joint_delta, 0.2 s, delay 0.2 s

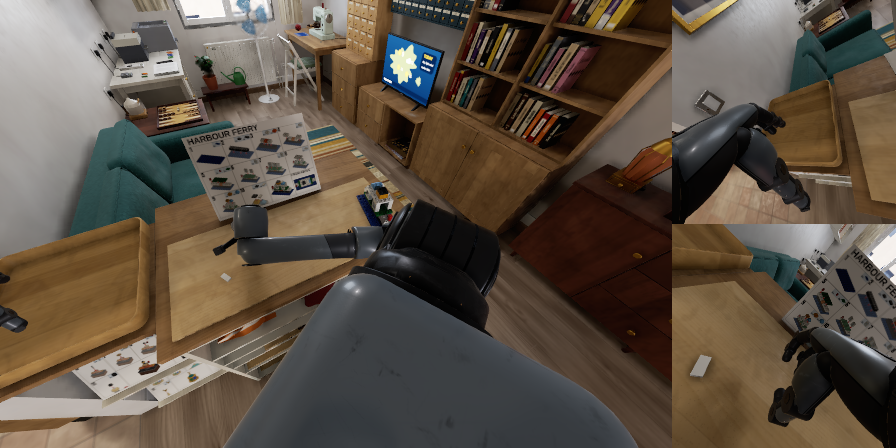R joints 5 41 -30 115 5 -76 63, 533 -254 74, 1 1 -100, 94 -34 1, 26, tips 17 17 108, 27 75 109, 6 44 74, -13 40 67. L joints 47 39 -34 115 35 -100 55, 597 108 312, 0 0 -100, -100 0 0, 96, tips 17 13 122, 29 -106 123, 6 -107 125, -18 -107 121. Torso joints 759. Base. Head -58 51. Camera 91 -65 658, 34 -53 -78, -85 -53 0

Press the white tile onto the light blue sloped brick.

R556428406458454504488501t500500500i500500500m500501500r500500500 B500500500
